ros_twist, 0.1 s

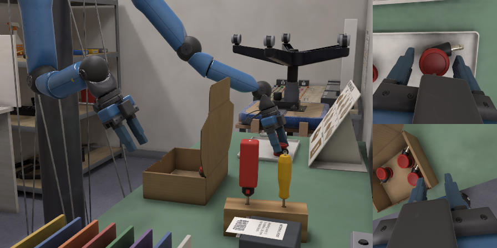R 495 -244 179, 42 23 -88, -1 -97 -26, 35. L 629 422 38, 38 2 -93, 7 -100 0, 72. Base. Camera 1255 -1111 486, -56 80 -22, 82 57 0

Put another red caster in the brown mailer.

right_twist: {linear: {x: 0.000, y: 0.000, z: 0.000}, angular: {x: 0.00, y: 0.00, z: 0.00}}
right_gripper: {position: 0.035}
left_twist: {linear: {x: 0.000, y: 0.000, z: 0.000}, angular: {x: 0.00, y: 0.00, z: 0.00}}
left_gripper: {position: 0.072}
cmd_vel: {linear: {x: 0.000, y: 0.000}, angular: {z: 0.00}}
